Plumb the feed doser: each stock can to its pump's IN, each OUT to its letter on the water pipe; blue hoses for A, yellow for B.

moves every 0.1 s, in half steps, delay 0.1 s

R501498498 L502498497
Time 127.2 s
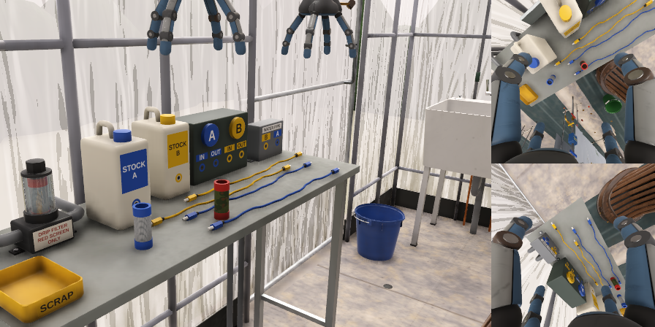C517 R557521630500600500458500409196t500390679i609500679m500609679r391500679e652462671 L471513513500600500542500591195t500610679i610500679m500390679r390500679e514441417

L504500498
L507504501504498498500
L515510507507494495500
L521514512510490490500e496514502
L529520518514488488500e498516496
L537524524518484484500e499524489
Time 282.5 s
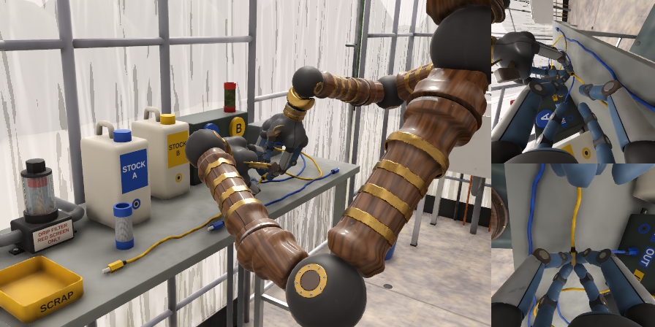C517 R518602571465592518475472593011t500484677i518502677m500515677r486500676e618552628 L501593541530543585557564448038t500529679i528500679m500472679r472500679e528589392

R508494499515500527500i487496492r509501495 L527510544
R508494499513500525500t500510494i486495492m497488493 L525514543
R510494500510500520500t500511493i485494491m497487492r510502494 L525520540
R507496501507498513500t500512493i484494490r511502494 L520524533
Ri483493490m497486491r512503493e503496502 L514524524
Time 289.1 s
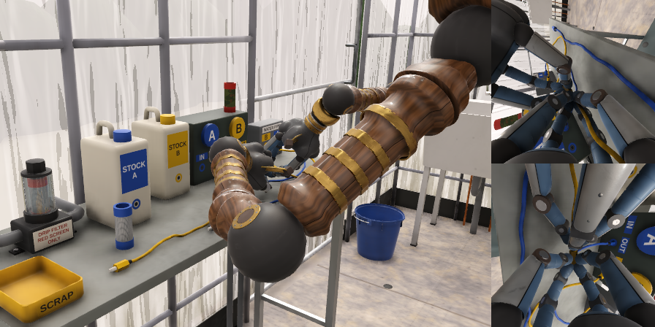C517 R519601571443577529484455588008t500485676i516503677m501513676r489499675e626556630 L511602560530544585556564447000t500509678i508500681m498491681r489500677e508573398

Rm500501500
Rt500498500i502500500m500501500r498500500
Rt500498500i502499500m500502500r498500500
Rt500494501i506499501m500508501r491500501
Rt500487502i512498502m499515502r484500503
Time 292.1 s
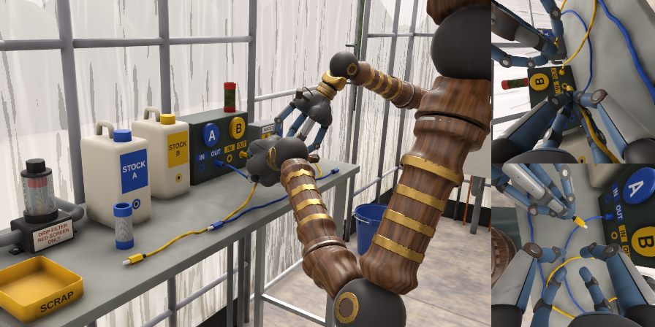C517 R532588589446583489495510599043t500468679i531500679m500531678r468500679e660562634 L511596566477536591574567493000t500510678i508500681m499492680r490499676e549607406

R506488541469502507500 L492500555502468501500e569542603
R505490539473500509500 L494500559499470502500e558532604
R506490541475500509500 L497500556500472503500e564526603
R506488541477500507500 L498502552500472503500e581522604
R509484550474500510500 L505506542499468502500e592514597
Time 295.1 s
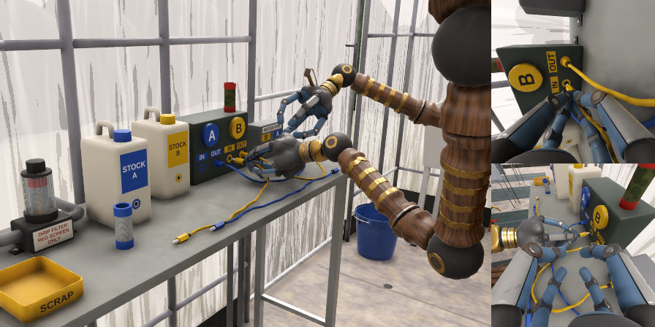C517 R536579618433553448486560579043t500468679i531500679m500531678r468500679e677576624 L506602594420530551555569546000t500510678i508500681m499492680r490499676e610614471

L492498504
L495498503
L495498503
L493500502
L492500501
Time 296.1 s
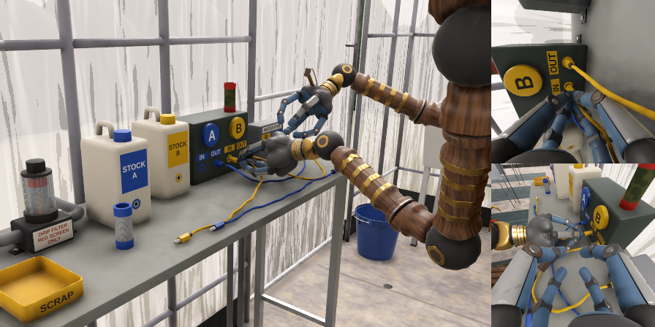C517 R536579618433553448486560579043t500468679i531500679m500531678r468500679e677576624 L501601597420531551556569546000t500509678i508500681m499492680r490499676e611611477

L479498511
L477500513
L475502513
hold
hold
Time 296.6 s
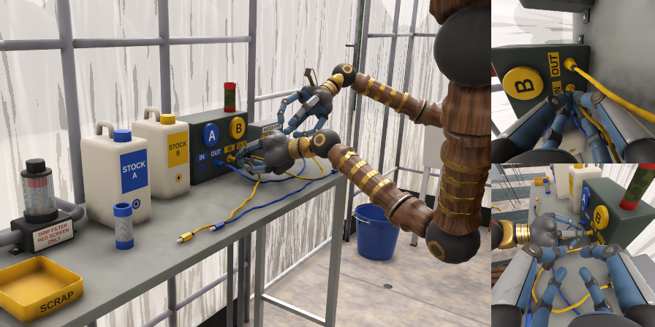C517 R536579618433553448486560579043t500468679i531500679m500531678r468500679e677576624 L499601598420531551556569546000t500509678i507501681m499492680r490500676e612610481

L487502500i449499452r542500464e492500504
L495504496
L502504491
L507504488
L505504491
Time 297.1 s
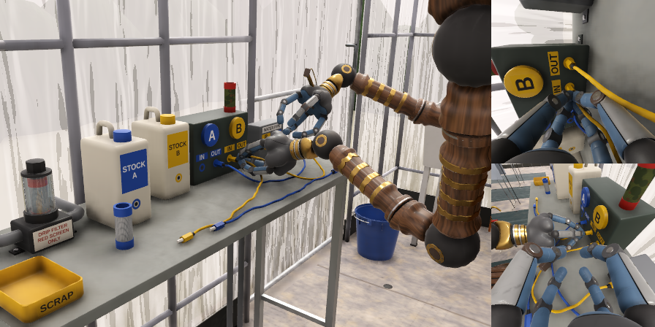C517 R536579618433553448486560579043t500468679i531500679m500531678r468500679e677576624 L500601597420531551556569546000t500509678i508500681m499492680r490500676e611611478

hold
L502500494
hold
hold
hold
L501500496t500472479i453500459m501544460r537500469
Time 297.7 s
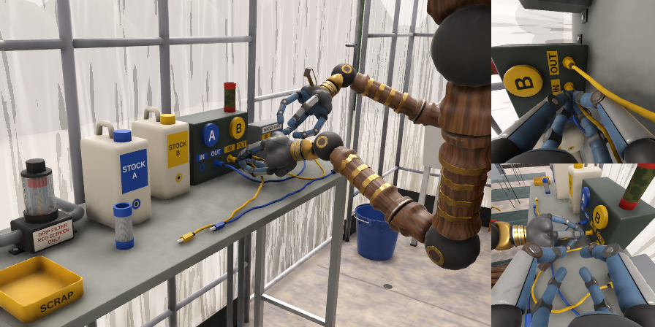C517 R536579618433553448486560579043t500468679i531500679m500531678r468500679e677576624 L500601597420530551555569546000t500509678i508500682m499492680r490500676e611612477

L500500497t500491490i478500480m501519483r516500486
Lt500514499i511500495m501485499r489500500
Lt500521502i527500501m501475501r479500504
Lt500523503i522500500m501479501r478501504
L505496494t500517502r485501503
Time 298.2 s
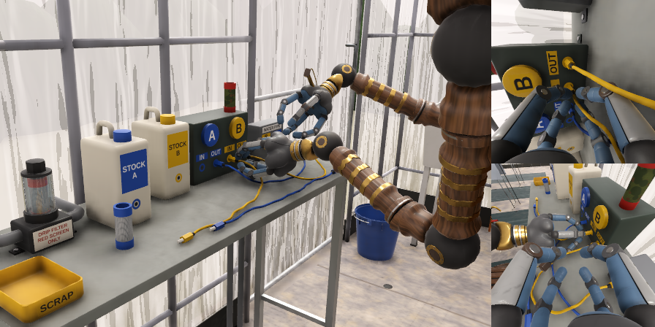C517 R536579618433553448486560579043t500468679i531500679m500531678r468500679e677576624 L500602597420530551556569546030t500525678i524500679m500476679r476499677e611611478

L509486489t500510501r495501501
L514472483
L513454470t500501500r502500500e496504489
L511442460t500499500e493506487
L508440458t500496500e496502492
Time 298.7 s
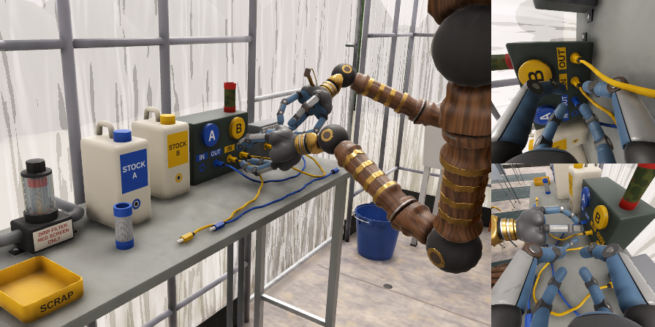C517 R536579618433553448486560579043t500468679i531500679m500531678r468500679e677576624 L503594592420530551556569546050t500538679i532500678m500468679r468500679e611612475

L505446461t500494500e501500498
L503466477e503498502
L500488490
hold
Lt500499500
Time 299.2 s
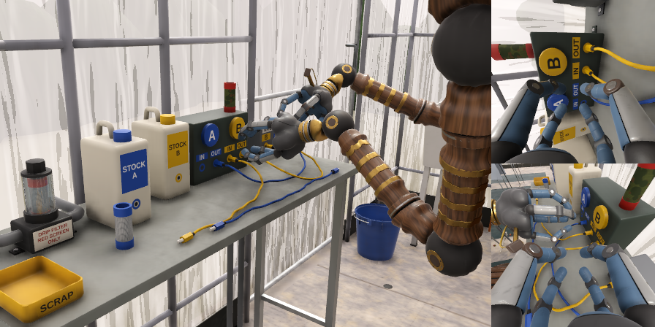C517 R536579618433553448486560579043t500468679i531500679m500531678r468500679e677576624 L504585586420531551556569546044t500532679i532500678m500468679r468500679e610613473

hold
hold
R494490475504496498500 L510492477501508498500
R486482453508494496500 L516484460500518497500
R481488447511494496500 L512488456498520499500
R480498454510494497500e482486514 L507496462498518499500e435520437
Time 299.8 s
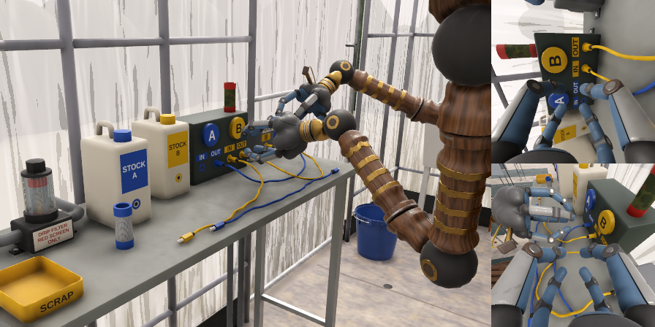C517 R534577612435556448485557581043t500468679i531500679m500531678r468500679e675574625 L506583582424531557560569541044t500532679i532500678m500468679r468500679e605616466

R481504460508494499500 L505500468498516499500e425516436
R481504462508494499500 L505500471498516499500
R481504457510494497500 L502502468498518499500e391504422
R478508450511494499500 L500502462498520496500e390494414
R475508445511492499500 L497506455498520496500e407486414
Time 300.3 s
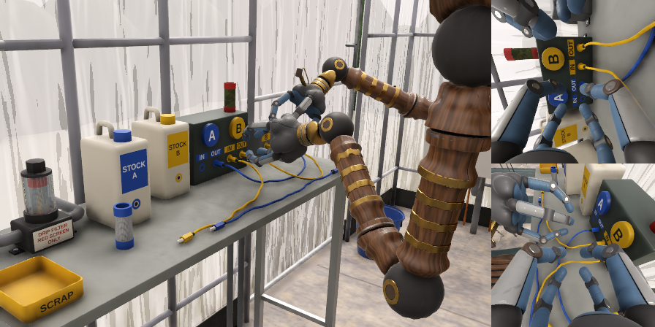C517 R529579601439562450481550585043t500468679i531500679m500531678r468500679e670571628 L508584574434533568566569531044t500532679i532500678m500468679r468500679e580620445

R473508443511490499500 L497508452495522496500e430484417
R469512435514490501500 L493510444494526495500e444482413
R464514423519488502500 L489510433492530494500e445472401
R458514411523484503500 L479512417486532492500e430458392
R454516406525482504500 L466512407481530488500
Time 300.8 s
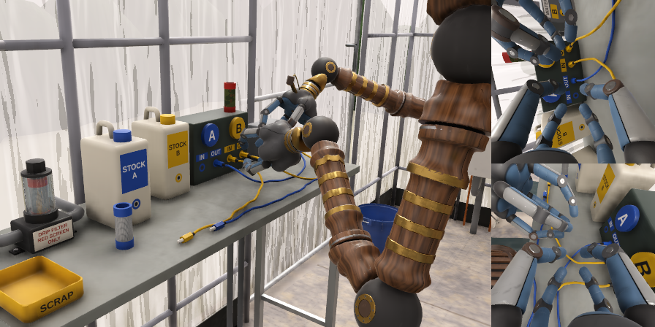C517 R520583583444569453472537588043t500468679i531500679m500531678r468500679e659569630 L507587560453539579574567511044t500532679i532500678m500468679r469500679e560614420

R456516407525480507500e423482501 L454508403477524487500
R458512411525478510500e424480499 L446504404473516486500
R464510416526478513500e430484496 L444500410468506485500
R468508421525478514500e438488492 L440498415466498486500
R471506427522478517500e446492488 L442496422466492486500
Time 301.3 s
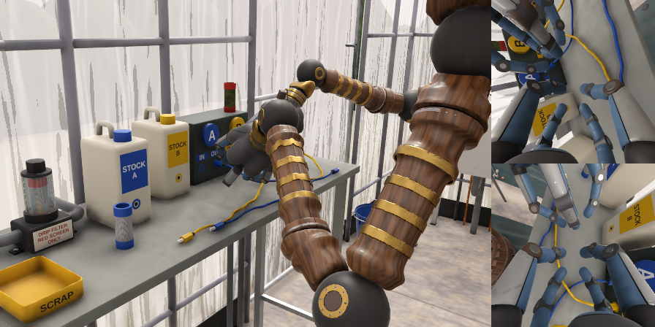C517 R508588559447575460452513587043t500468679i531500679m500531678r468500679e638563630 L494589534471562572582556485044t500532679i532500678m500468679r469500679e539598396

R473504433521476519500e453494489 L446494427466488486500
R477504439520476520500e460498489 L452496432468484485500e424436494
R479504443517478521500e466500488 L457496435468482485500
R482502445516478522500 L464496439471480485500
R484500449516476522500 L469496443472478483500
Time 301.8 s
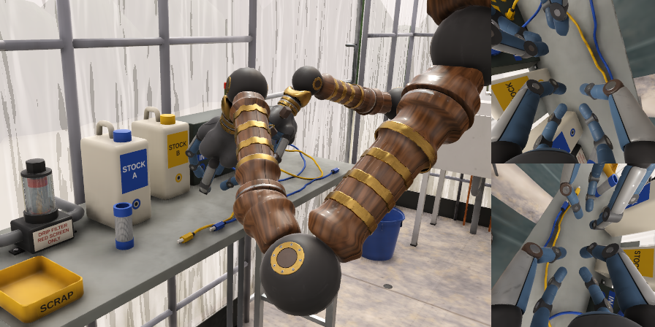C517 R501589542443572462434487574043t500468679i531500679m500531678r468500679e625562627 L480589514474584547591538482044t500531679i532500678m500468679r469500679e520581392

R486500453513474523500 L472498445472478483500e451450507
R486500459511476524500 L475498445472478483500e445426492
R490500461509476525500 L476500446474476482500e443406478
R491498463507474526500 L479500446476476481500e446396475
R490498467506474525500 L481502450479478481500e456404478
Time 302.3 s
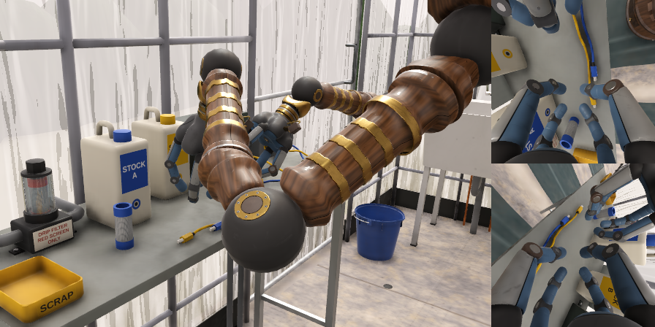C517 R496589529437564455424464554043t500468679i531500679m500531678r468500679e621563624 L473590498482596521598520496044t500531679i532500678m500468679r469500679e507564390

R492500468504474524500 L483506451480478480500e466418486
R493498469503476525500 L486508453482478481500e475430490
R492500471501476524500 L491510460485480483500e481440492
R494502475500476523500 L493514469490484487500e485446493
R494504478500478520500 L496522479493490489500e488454493
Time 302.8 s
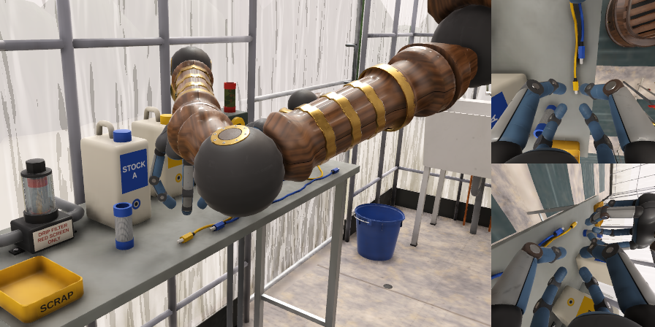C517 R493589520436551442424444534043t500468679i532500679m500531678r468500679e621563624 L469593485496600503599503514044t500531679i532500678m500468679r469500679e499543384

R495508481499484514500 L498520486495494493500e490468500
R494514482500488510500 Le494486501
R495510486499492507500
hold
hold
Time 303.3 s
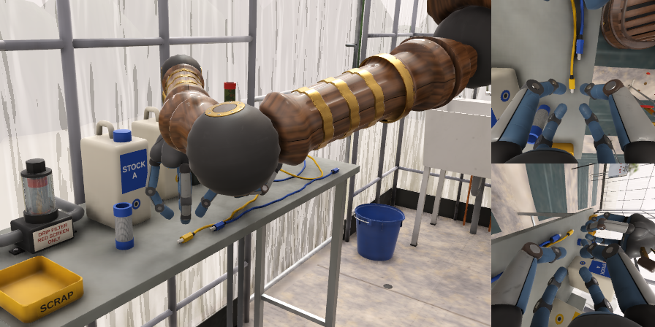C517 R491592515439544434427436525043t500468679i532500679m500531678r468500679e618560624 L468596482500600500598500518044t500531679i532500678m500468679r469500679e497535383

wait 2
R504500501
R506500502 L505498504
R506498502
L503496502
hold
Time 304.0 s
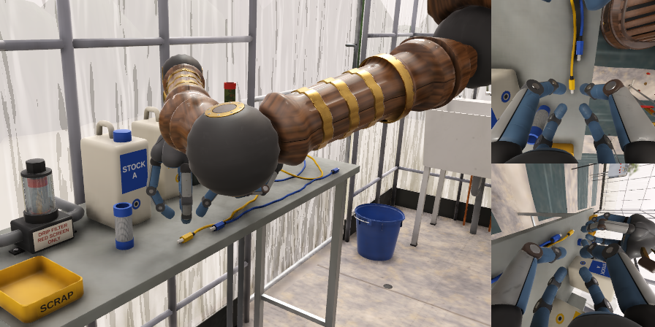C517 R491592516439544434427436525043t500468679i532500679m500531678r468500679e618561624 L469596483500600500598500517044t500531679i532500678m500468679r469500679e497535383

hold
L500520500
L499542502
L499550502
L500548500
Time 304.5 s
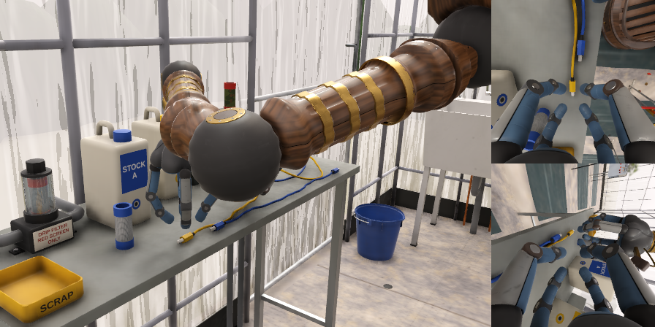C517 R492592516439544434427436525043t500468679i532500679m500531678r468500679e618561624 L468601483500600500598500517044t500531679i532500678m500468679r469500679e497538383

L502542501e505520504
L503532500e503512502
L503516500
hold
hold
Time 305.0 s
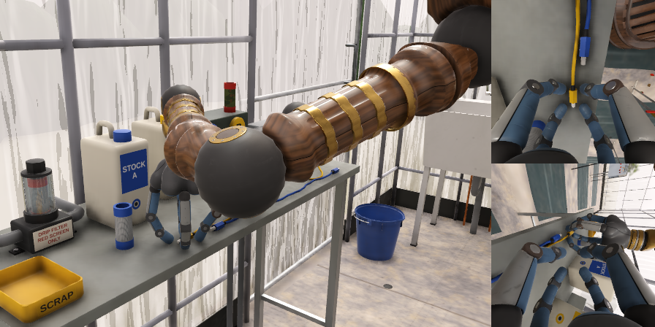C517 R492592516439544434427436525043t500468679i532500679m500531678r468500679e618560624 L468611483500600500598500517043t500531679i532500678m500468679r469500679e499543384

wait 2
Ri499500500r501500500 Lt500495500i496500500m500505500r505500500
Rt500505498i491500497m500492497r508500497
Rt500502500i498500500m500499500r502500500 Lt500494500i496500501m500505500r505500500
Rt500504499i494500498m500495498r506500498 Lt500494500i496500500m500505500r505500500
Rt500510496i486500493m500486494r515500493 Lt500494500i495500500m500505500r505500500
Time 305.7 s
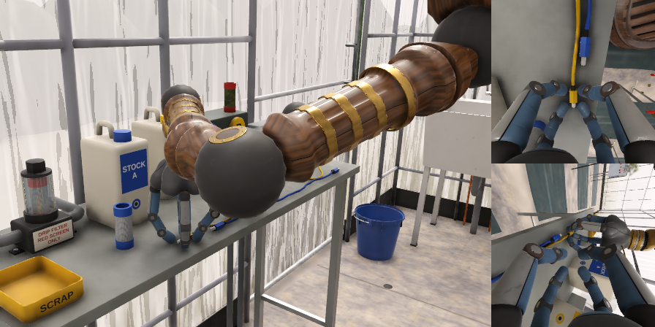C517 R492592516439544434427436525037t500471678i527500678m500528677r472500678e618560624 L468611483500600500598500517032t500525679i528500679m500473679r474500679e499543384

Rt500501500i498500500m500499500r501500500 Lt500494500i494500500m500505500r506500500
Rt500504499i494500498m500494498r506500498 Lt500494500i495500500m500506500r506500500
Rt500494503i510500505m500509505r490500505 Lt500500499i500500499m500506500r506500500
Lm500503499r506500499
Ri508500503m500507503 Lm500500499r504500499
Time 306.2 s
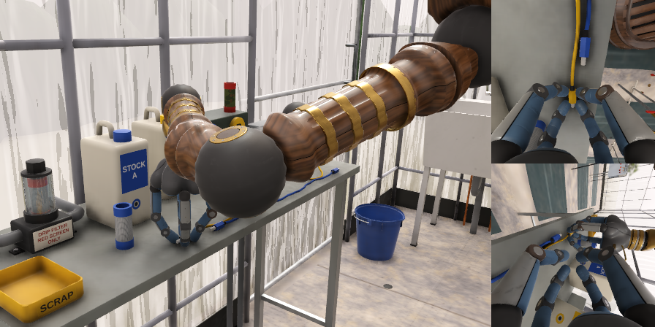C517 R492592516439544434427436525031t500474678i523500677m500524677r476500677e618560624 L468611483500600500598500517021t500521679i525499679m500480680r481500680e499543384

Rr497500501 Lt500490496i487501495m500511494r510500494
Lt500482492i477500489m500522488r520500487
Lt500479489i470501483m500529482r527500481
Lr526499483
Li476507485m497524484r522497485
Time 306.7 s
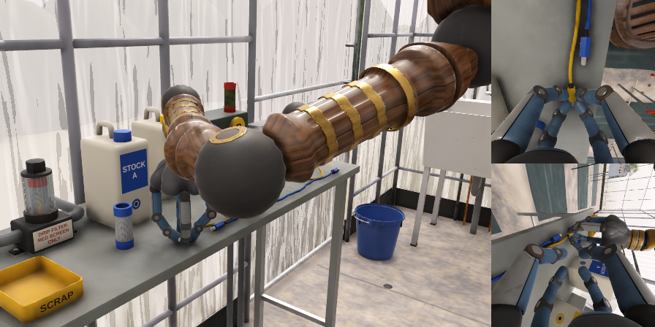C517 R491592516439544434427436525038t500471679i529500679m500529679r471500679e618560624 L468611483500600500598500517011t500517678i519495677m502485677r488502676e499543384

Lt500481489r521496486
Li477508486
hold
Lt500481488i476509485m496523485r521495486
hold
Li476510485r521494486
hold
L503488500502498501500t500480488i476512485m495523485
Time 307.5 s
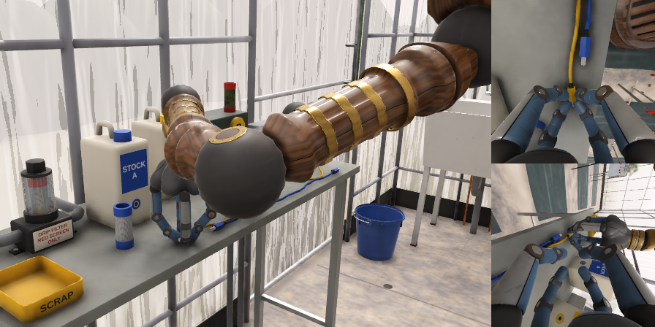C517 R492592516439544434427436525038t500471679i529500679m500529679r471500679e618560624 L468611483500600500598500517011t500516678i519496677m502486677r488502676e499543384

L503470500502498504500
L504462498505500509500i476513485r521493487
L507468495512500517500
L507478491517500524500
L507488491519500528500t500480487i476514485m494523485r520492486e545518449
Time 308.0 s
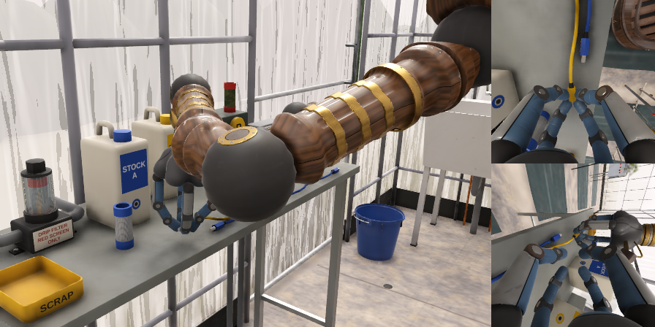C517 R491592516439544434427437525038t500471679i529500679m500529679r471500679e618560624 L468604483491599507598508518011t500517678i519496677m502486677r488502677e502542379

R496500489 L506492492519500528500
R484506475e471506482 L508492493519500528500
R474510462e461510472 L508492493519500528500i476515484r520491486
R471510457e459512468 L508494493519500528500
R473510456e460514466 L506494492520500526500
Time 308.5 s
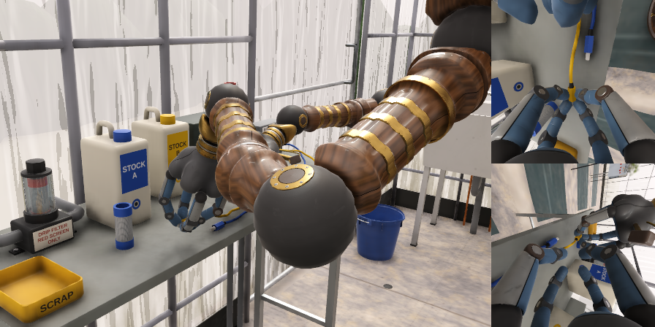C517 R487594510439544434427437525038t500471679i529500679m500529679r471500679e614562621 L468602481466591523593530522011t500517678i519496677m502486677r488502676e516549365

R473510456e460514466 L508494493519502525500i476516484m493523485r520490486
R474512459e463514466 L507492495516502522500
R474518462e467514464 L505492497514500518500
R479524468e473514469 L505494497510500513500t500479486i476518484m492522485
R487526477e481514475
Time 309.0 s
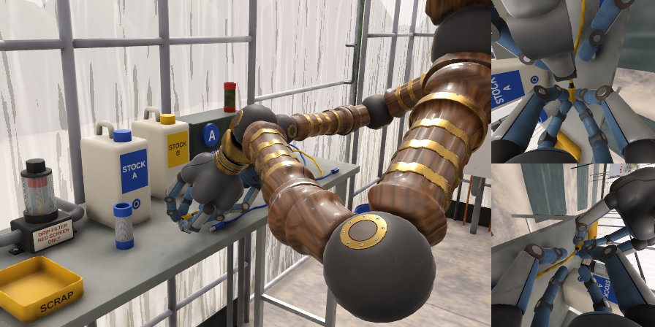C517 R479598498439544434427437525038t500471679i529500679m500529679r471500679e603565612 L469600480449578536586544527011t500517678i519497677m502486677r488501676e534558356

R494522488e491512483
Re496506492 L502498501m492522486r520489486
R502500501
hold
hold
Lm491522485r520488486
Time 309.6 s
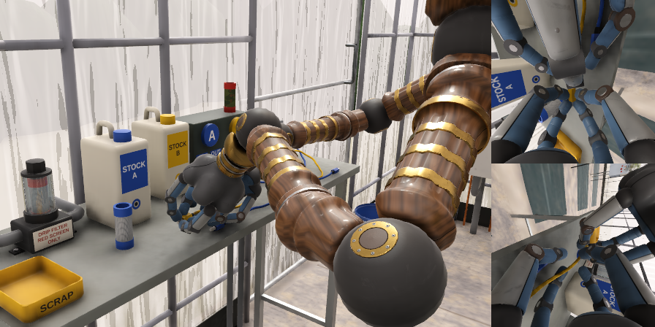C517 R477602496439544434427436525038t500471679i529500679m500529679r471500679e601568608 L469600480448577537585545527011t500517678i519497677m502486677r488501676e536560355

R501498498t500503500i497500500m500498500r503500500
R499498494t500505500i495500500m500495500r505500500
R497498490i495500500r505500500
R497498488t500505500i495500500m500495500r505500500 Lt500478486m490522486
R495498486t500505500i495500500m500495500r505500500
R494498488t500505500i495500500m500495500r506500500
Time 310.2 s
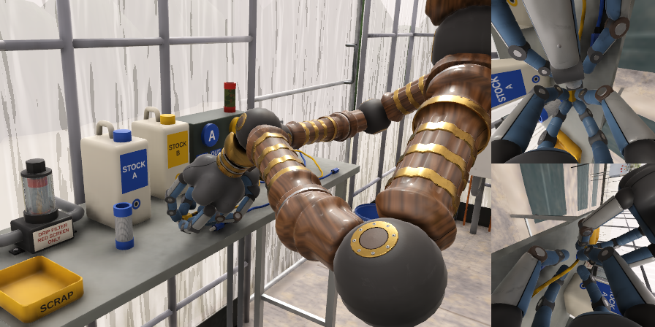C517 R476602494439544434427436525028t500477679i524500679m500524679r476500679e600568607 L469600480448577537585545527011t500516678i519497677m502485677r488501676e536560355

R495498491t500505500i494500500m500495500r506500500 Lm489522485r519487486
R498498493t500505500i494500500m500495500r506500500
Rt500505500i494500500m500494500r506500500
Rt500505500i494500500m500494500r506500500
Rt500505500i494500499m500494499r507500499
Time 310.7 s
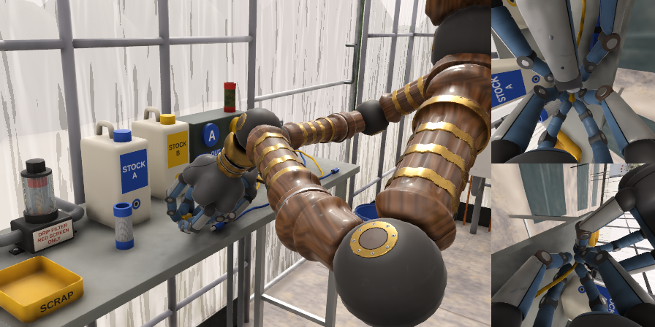C517 R475602491439544434427436525012t500485679i516500680m500517679r485500680e598568605 L469600480448577537585545527011t500516678i519497677m501485677r488501676e536560355

Rt500505500i492500499m500493499r507500499
Rt500506499i492501498m500492498r508500500
Rt500507499i493501499m501491498r509500500 Lt500477485i477518485m488522486r519488488
Rt500508499i497501497m501496497r510499498
Rt500509499m501496497
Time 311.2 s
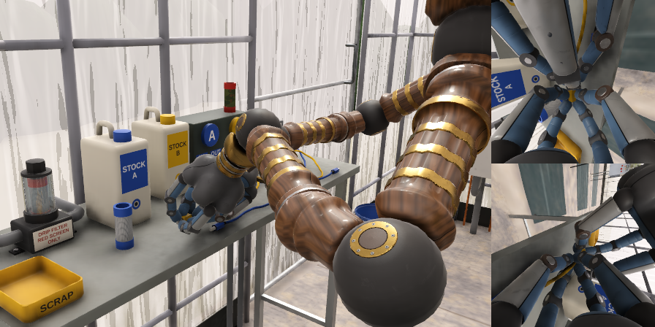C517 R475602492439544434427436525005t500489681i513499682m499514682r489501683e598568605 L468601480448577537585545527011t500516678i519497677m501485677r488501676e536560355

Rt500511494i483501493m501485492r516499492
R503498500t500510493m500483493r517498492
Rm500484493
Ri484501494 Lm487522485r520488486
hold
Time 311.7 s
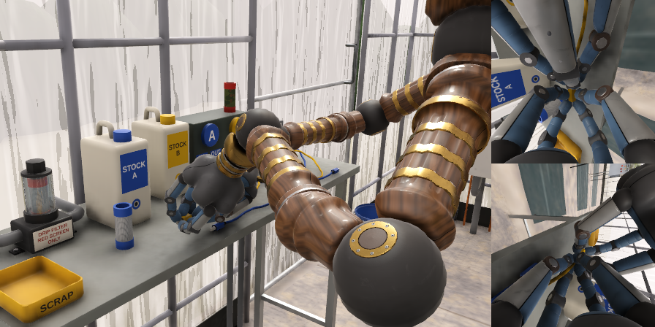C517 R475601492439544434427436525003t500490681i511499682m499513682r491501683e598568605 L468601480448577537585545527012t500516678i519497677m501485677r488500677e536560356

L503498500500500500500
hold
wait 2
Li478515486m489522486r520491487
Lt500489493i489504494m496510494r509496494
Lt500501500i500501500m499500500r500499500
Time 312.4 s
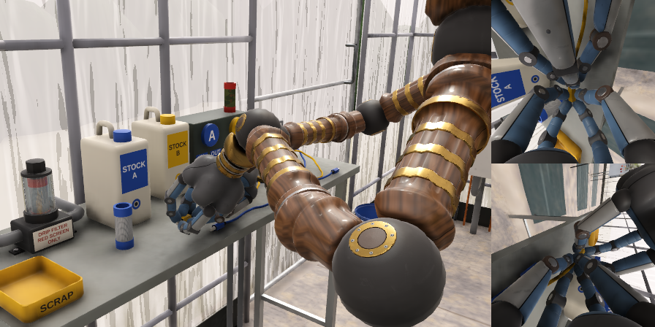C517 R475601492439544434427436525004t500490681i510499683m499513682r490502684e598568605 L468601480447577536585545527011t500516678i519497677m501485677r488501677e536560356

Li501501500m500499500r499500500
Lt500501500i501501500m499499500r498500500
Lt500502499i501501499m499498499
Lt500503499i503501499m499497499r497499499
Lt500510500i510502500m498489500r487499501
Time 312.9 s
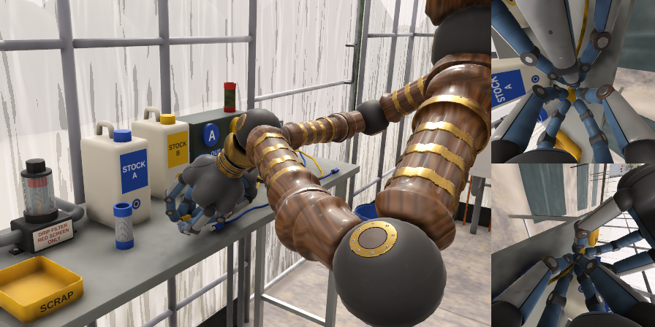C517 R475602492439544434427436525004t500490681i510499683m498514682r490501684e598568605 L468601480448577537585545527017t500519678i522496678m502482678r485501677e536560355

Lt500511501i512503502m499487502r484499502
Li508503502m499490502
Li502502501
Lm499498500
Lt500501500
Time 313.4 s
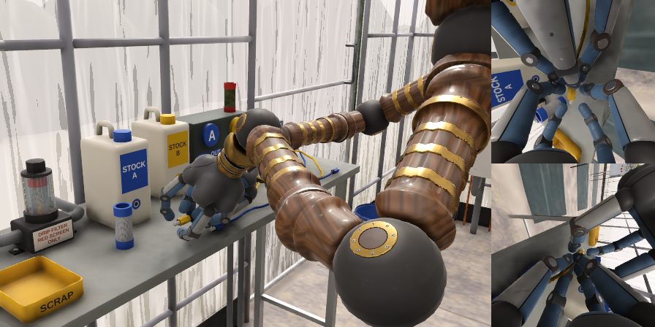C517 R475602492439544434427436525004t500490681i510499683m499513682r490501684e598568605 L468601480448577537585545527042t500531679i532500679m500469679r469500678e536560355

Lm500499500r499500500
hold
L507492495
L510482487
L507474475
L503472464
R504498501 L498472458
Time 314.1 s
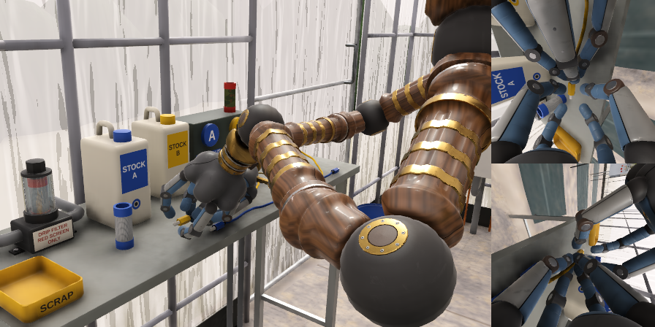C517 R475602492439544434427436525004t500490681i510499683m499513682r490501684e598568605 L469598477448577537585545527043t500532679i532500679m500469678r469500678e538557353

R506498505 L496476456e526464467
R499488517499504502500 L496482469e517470475
R487474533499512502500 Le503484490
R485472539499520502500
R492478537499528502500
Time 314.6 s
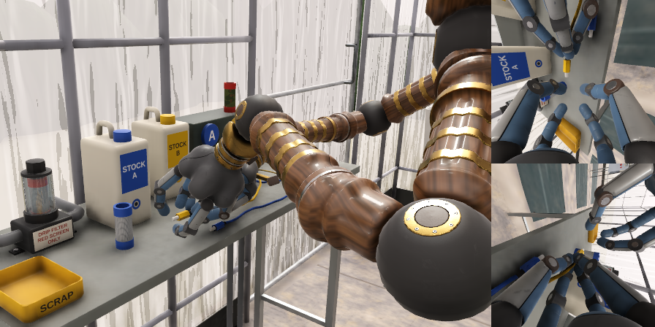C517 R474599495436543437428436529004t500490681i510499683m499513682r490501684e600570606 L468593468448577537585545527043t500532679i532500679m500469678r468500678e544550346

R499488530498534503500 L503498500
R506496525499538504500
R510500523499538504500e550590427
R511502521499538504500e545580423
R511506521499538504500e541572418
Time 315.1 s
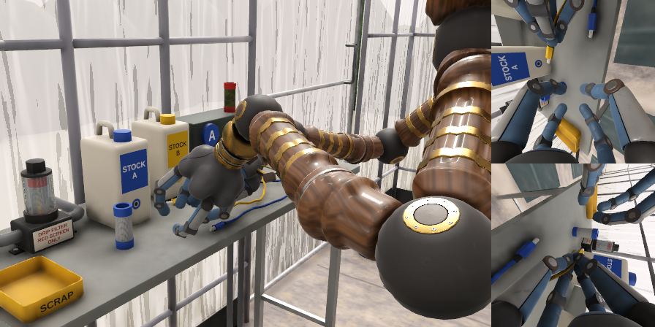C517 R472597504419541458441436549004t500490681i510499683m499513682r490501684e612590593 L468593468448577537585545527043t500532679i532500679m500469678r468500678e544550346

R512508520499538504500e537564414
R512506520499538504500
R512506520502538504500
R511506524502538504500 L497490510501498496500
R509506527502538504500 L490478525500494487500
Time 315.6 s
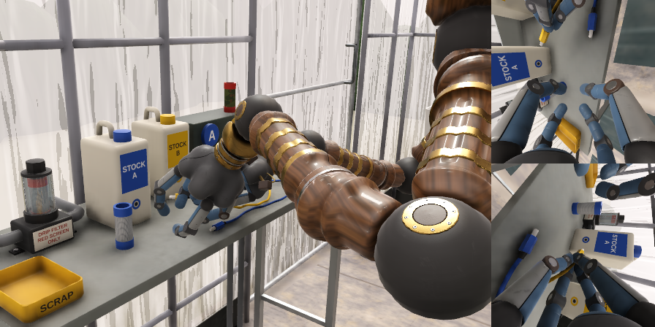C517 R474598511409539487463435566004t500490681i510499683m499513682r490501684e622606573 L468593468448577537585545527043t500532679i532500679m500469678r468500678e544550346

R507504531502538504500e500514452 L486472550499492479500
R504502534500538503500e490506464 L485470574500490474500e382472570
R504500537502536504500e482502471 L486470589501490470500e378474585
R506496538502536504500e477498477 L488472593502490468500e391480590
R508494539502538504500e472492481 L489474588505490468500e412486586
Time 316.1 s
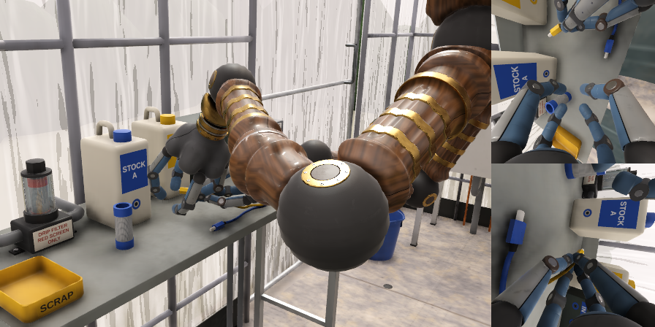C517 R475600521409536518489433574004t500490681i510499683m499514682r490501684e623610560 L465587483462586534590527534043t500532679i532500679m500469678r468500678e519544361

R510492536502538504500e467488484 L491476579508490471500e432492577
R514492531505536504500 L494480569511488470500
R517494524505536504500 L498484557512488471500
R515498520503534502500 L500488546517488472500
R510500520503532502500 L503490532520488475500
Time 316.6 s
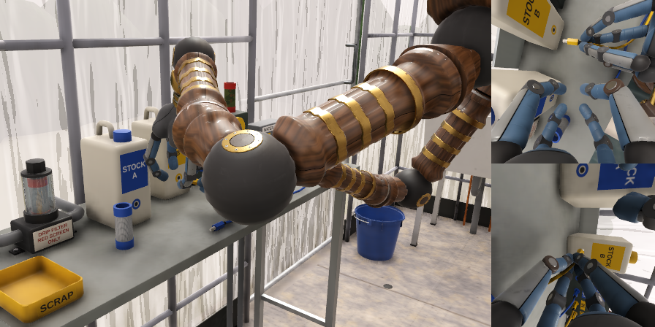C517 R478599532419533549516432572004t500490681i510499683m499514682r490501684e615608555 L463582504485592537590497544043t500532679i532500679m500469678r468500678e501543381

R500504520503524502500 L504490521523490477500
R487510523502514501500 L503492510524490479500e526544493
R485510519500508500500 L504492501526490480500e534548486
R494504511 L504490498529492482500e541554484
L499484494531496486500
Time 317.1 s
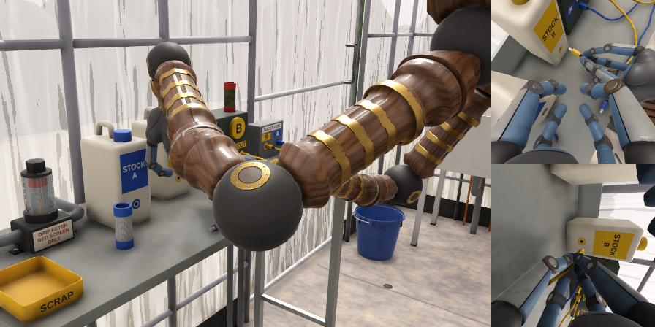C517 R476600538429530564530431566004t500490681i510499683m499514682r490501684e608604553 L463579509500583555581467549043t500532679i532500679m500469678r468500678e505554382

L496480492530500488500
L492478494529504489500
L488476496526506493500
L488478499519506495500
L491480498515506497500
